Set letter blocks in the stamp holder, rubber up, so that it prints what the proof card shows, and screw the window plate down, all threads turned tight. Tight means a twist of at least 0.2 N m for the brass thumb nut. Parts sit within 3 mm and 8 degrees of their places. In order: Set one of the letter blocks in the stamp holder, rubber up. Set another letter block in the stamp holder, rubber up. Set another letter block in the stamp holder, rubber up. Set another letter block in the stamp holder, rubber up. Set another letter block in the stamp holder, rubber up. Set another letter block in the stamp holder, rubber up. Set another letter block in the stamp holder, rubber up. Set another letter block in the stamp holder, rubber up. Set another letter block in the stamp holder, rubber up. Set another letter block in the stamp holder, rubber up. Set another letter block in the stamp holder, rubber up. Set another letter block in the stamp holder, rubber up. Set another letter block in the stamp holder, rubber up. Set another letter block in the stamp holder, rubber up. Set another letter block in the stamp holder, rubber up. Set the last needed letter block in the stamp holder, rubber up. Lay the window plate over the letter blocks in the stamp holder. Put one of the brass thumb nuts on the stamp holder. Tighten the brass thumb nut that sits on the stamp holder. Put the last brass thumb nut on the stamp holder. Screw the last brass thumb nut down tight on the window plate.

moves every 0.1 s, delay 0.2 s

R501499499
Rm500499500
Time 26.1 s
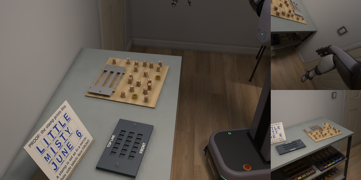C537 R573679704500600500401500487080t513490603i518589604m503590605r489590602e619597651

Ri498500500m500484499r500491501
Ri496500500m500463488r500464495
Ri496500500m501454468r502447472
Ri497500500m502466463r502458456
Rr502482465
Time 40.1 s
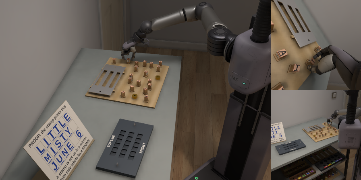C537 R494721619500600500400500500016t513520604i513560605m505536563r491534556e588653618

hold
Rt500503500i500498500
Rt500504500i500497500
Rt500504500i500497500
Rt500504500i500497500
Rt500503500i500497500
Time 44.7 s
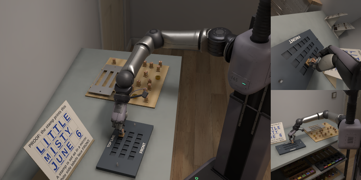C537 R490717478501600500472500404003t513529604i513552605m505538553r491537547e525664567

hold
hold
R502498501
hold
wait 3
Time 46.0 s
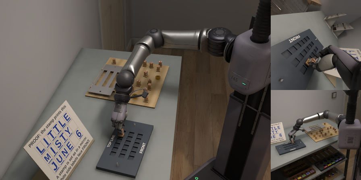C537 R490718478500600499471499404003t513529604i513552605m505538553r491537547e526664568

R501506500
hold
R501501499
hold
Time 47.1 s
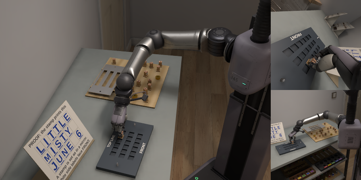C537 R490721478500600499471499404005t513528604i513554605m505538553r491537547e526665568

Rt500497500i500501500m500499503r500499502
Rt500497500m500500505r500498505
R501492501m500500505r500498505
R501480502m500500504r500499505
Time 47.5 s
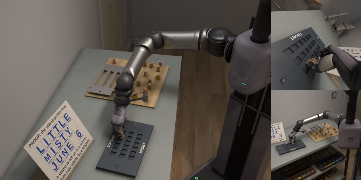C537 R490721478500600499471499404009t513524604i513556605m505537554r492536548e526665568

R503473516m500501503r500499504
R506477538500499500500m500500502
R508485559500498500500m500500502r500500502
R510492571500497500500
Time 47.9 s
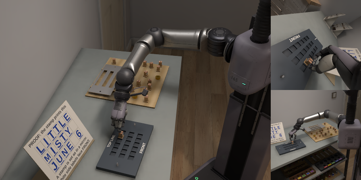C537 R490715481500600498471498404011t513523604i513556605m505538559r492534554e526663570

R511497574501496500500m500500502
R511499574501495499500
R510500574501493499500
R510499574500491499500m500499501
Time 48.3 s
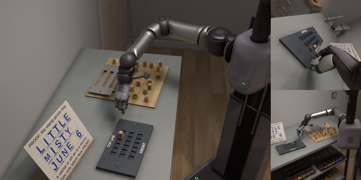C537 R493712506499600499475498403011t513523604i513556605m505537561r492534555e536660589

R510499574500490500500e541488532
R510499574501489500500e537489527
R509499574501488500500e535489522
R509500574501486500500e530493517
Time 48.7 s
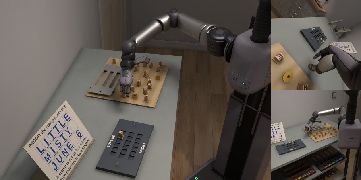C537 R496712533500600498485498401011t513523604i513556605m505536563r492534555e550656604

R509500574501485500500e525497513
R509500574501483500500
R509499574501482500500
R509499574500481500500
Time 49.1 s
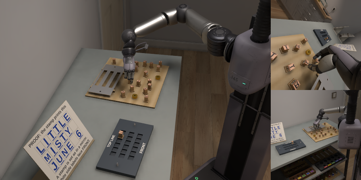C537 R500712561500600499502499400011t513523604i513556605m505536563r492534556e562653611

R509499573501479500500
R509500573501478500500
R509500569501478500500
R508500562501480499500
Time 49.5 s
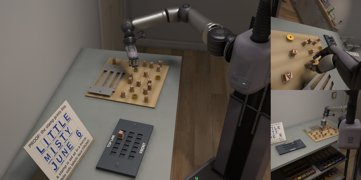C537 R503712591500600499529499404011t513523604i513556605m505536563r492534556e566654613

R506502548501483499500
R503508530502489500500
R502510515502494500500
R501507505
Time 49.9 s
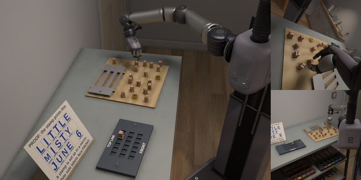C537 R506713610500600499548499412011t513523604i513556605m505536563r492534556e561655610

R500503501
hold
hold
hold
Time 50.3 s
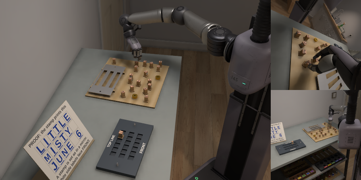C537 R506715612500600500550500413011t513523604i513556605m505536563r492534556e560655610

hold
hold
R500500498
R500500497
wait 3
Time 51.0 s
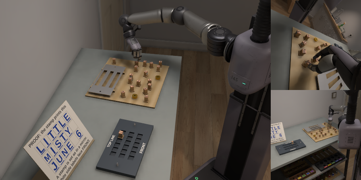C537 R506716611500600500550500413011t513523604i513556605m505536563r492534556e560655610

R500503500
R500508500
R500512500
R500513499
R501510499
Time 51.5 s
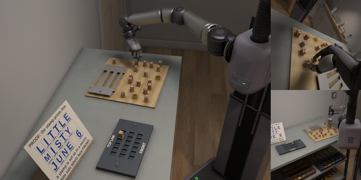C537 R505717611500600500550500413011t513523604i513556605m505536563r492534556e559656610

R501507499
R501503499
hold
hold
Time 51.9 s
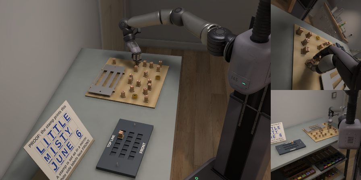C537 R506721611500600500550500413011t513523604i513556605m505536563r492534556e558656609

Rt500504500i500497500
Rt500505500i500496500
Rt500505500i500496500
Rt500504500i500496500
Rt500501500
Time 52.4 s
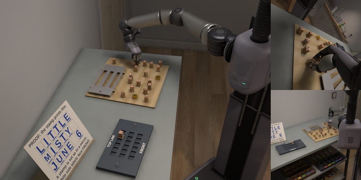C537 R505721611500600500550500413006t513526604i513553605m505536563r492534556e558656609

Rt500505498i500495498m500500499
Rt501510497i502491497m500500498r500500497
Rt501514495i502487495m500500497
R500497499m500500497
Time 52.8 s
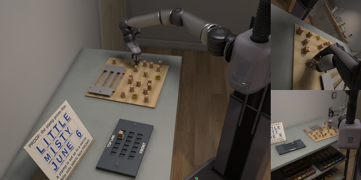C537 R505721611500600500550500413004t513527604i513551605m505536562r492534555e558656609

R500487499m500500497r500500498
R500475496500501500500t501513496m500500497r500500498
R499469480500503500500r500500498
R496469462500506500500m500500497r500500498
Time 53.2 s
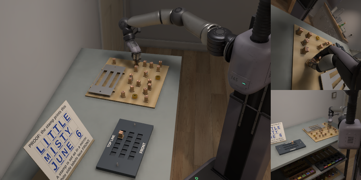C537 R505719611500600500550500413002t513529604i513551605m506536558r492534552e558656609

R493479444500509500500
R492490433500511500500m500500497r500501498
R491497427500511500500
R491499425499511500500
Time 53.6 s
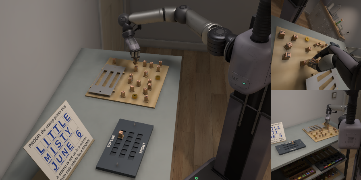C537 R503710594500600501541501409002t513529604i513551605m506537555r492534549e563654611

R491499425499512500500m500501499r500501498
R491500425499512500500
R491500425499512500500
R491500425499512500500
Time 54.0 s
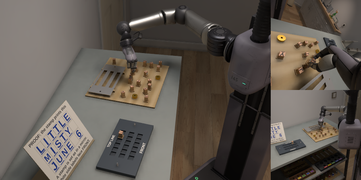C537 R500710568500600501528501404003t513529604i513551605m506537553r492536547e560655610

R491499426500512501500
R491499426500512501500
R491499426500511501500
R491500425499511500500
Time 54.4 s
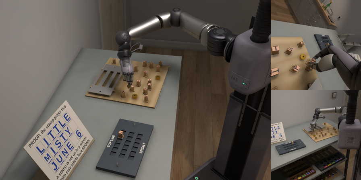C537 R496710542500600501514501401003t513529604i513551605m506537553r492536547e551656604

R491500425499512500500
R491500426499512500500
R491499427500512500500
R491499427500512501500e470508454
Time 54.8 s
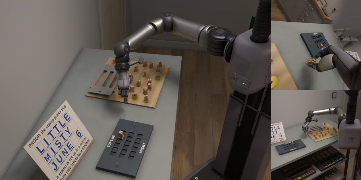C537 R493710515501600500499500400003t513529604i513551605m506537553r492536547e539658593

R491499426500512501500
R492500426499512500500
R492499428499511500500
R492500433500511501500
